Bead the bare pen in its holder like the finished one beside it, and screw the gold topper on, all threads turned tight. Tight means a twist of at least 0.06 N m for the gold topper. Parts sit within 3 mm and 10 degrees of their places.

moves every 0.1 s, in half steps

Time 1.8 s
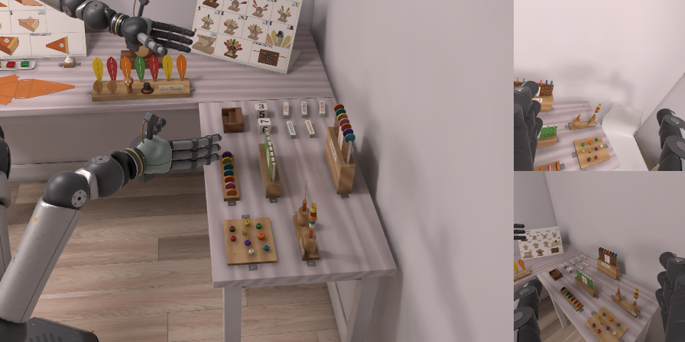C539 R467703527559518579581498441126t500425645i523574647m500574647r477574647e389741428 L452708630591513460465470411126t500576645i523426647m500426647r477426647e320681692

R496498501 L496498501
R496494501 L496494501
R498484500e502484500 L498484500e502486500
R498472498e500472500 L498472500e504472499
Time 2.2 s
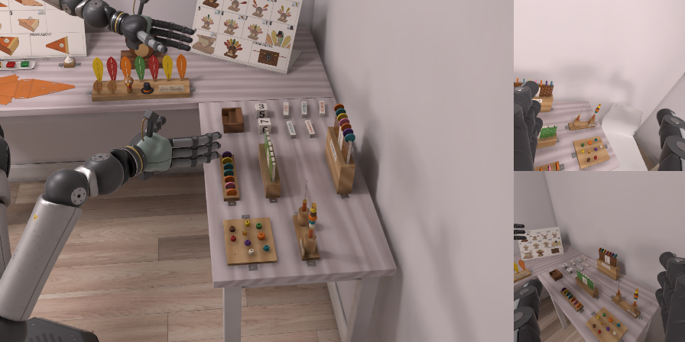C539 R467701527559518579581498441126t500425645i523574647m500574647r477574647e389740428 L452705630591513460465470411126t500576645i523426647m500426647r477426647e319680692

R496460499e500460500 L498460498e502462500
R496450501e506454499 L496452499e500458500
R496444501e508448499 L496446501e500454500
R498450500e504450499 L496450501e500454500
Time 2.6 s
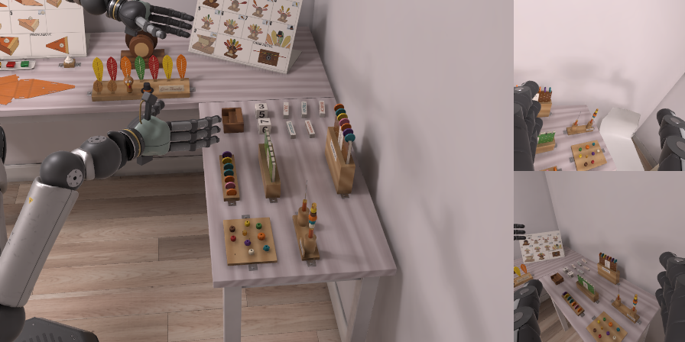C539 R467690527559518579581498441126t500425645i523574647m500574647r477574647e390730428 L452695630591513460465470411126t500576645i523426647m500426647r477426647e319671691

R498456500e500456500 L496456501e502456500
R496454501e500454500 L498454500e502456500
R496456499e500456500 L498456500e502456500
R496456499e500456500 L496456501e502458500
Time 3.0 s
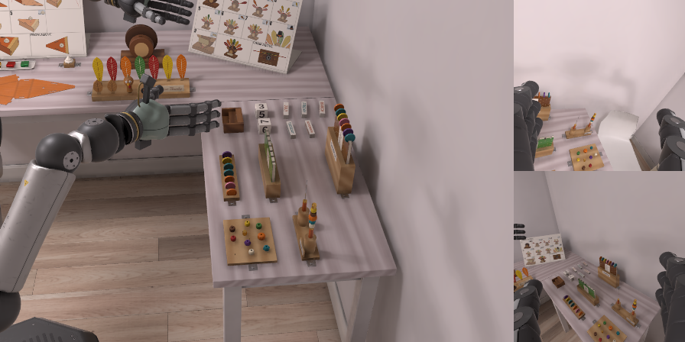C539 R467681527559518579581498441126t500425645i523574647m500574647r477574647e390721428 L452686630591513460465470411126t500576645i523426647m500426647r477426647e319661691

R498456498e500456500 L496456501e502456500
R496456501e500456500 L496456501e504458499
R496454501e502454500 L498452498e504456499
R496456501e502456500 L498456498e504458499
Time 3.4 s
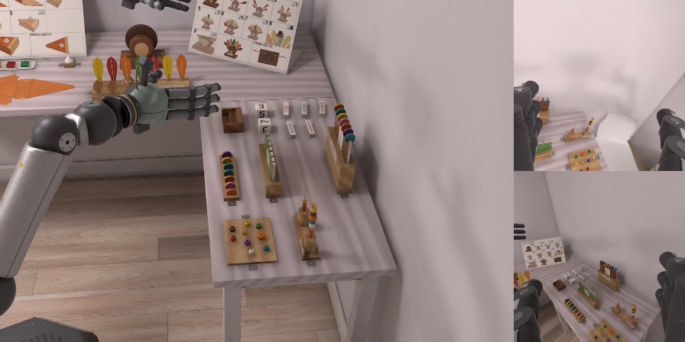C539 R467673527559518579581498441126t500425645i523574647m500574647r477574647e390711428 L452677630591513460465470411126t500576645i523426647m500426647r477426647e319651691

R498458500e500458500 L498460500e504458499
R498470500e494466501 L496470501e504462501
R496484499e494480501 L496484501e504478501
hold
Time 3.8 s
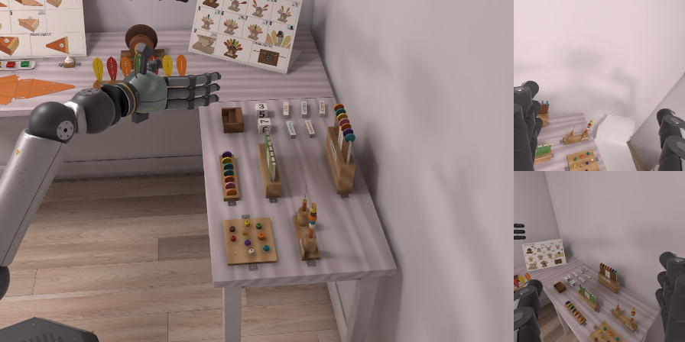C539 R467666527559518579581498441126t500425645i523574647m500574647r477574647e389704428 L452671630591514460465470411126t500576645i523426647m500426647r477426647e320644692

R496496501
hold
R498496500
hold
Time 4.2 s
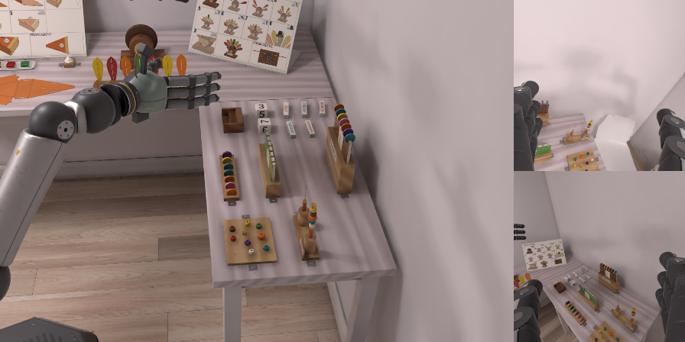C539 R467666527559518579581498441126t500425645i523574647m500574647r477574647e389704428 L452671630591513460465470411126t500576645i523426647m500426647r477426647e320644692

B501500497
B503500490
B507499479
L500498500 B511498467
